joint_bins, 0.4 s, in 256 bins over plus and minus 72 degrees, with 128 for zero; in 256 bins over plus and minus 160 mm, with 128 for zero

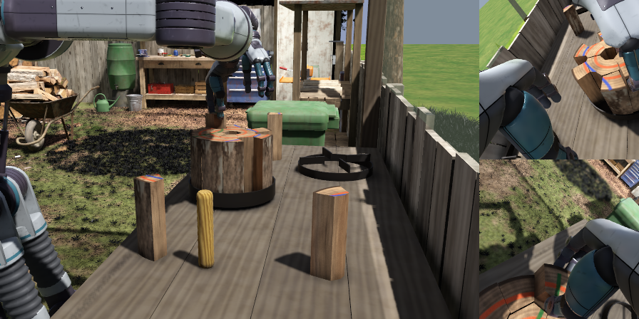R joints 98 14 -96 97 103 -53 -28, 531 232 1092, 2 -4 -100, -25 97 -4, 49, tips 21 23 153, 31 91 154, 6 95 155. L joints 113 69 -109 97 120 -55 -47, 656 364 1145, 1 0 -100, -44 90 0, 85, tips 21 -5 153, 30 -111 155, 5 -111 154. Torso joints 560. Base. Camera 563 -1286 1344, 2 97 -26, 100 -2 -1

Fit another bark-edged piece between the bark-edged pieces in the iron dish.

125 129 128 128 127 130 126 74 128 128 128 128 128 128 128 128 128 128 128 128 128 128 128 128 184 128 128 128 128 128 128 128 128 128 128 128 128 128
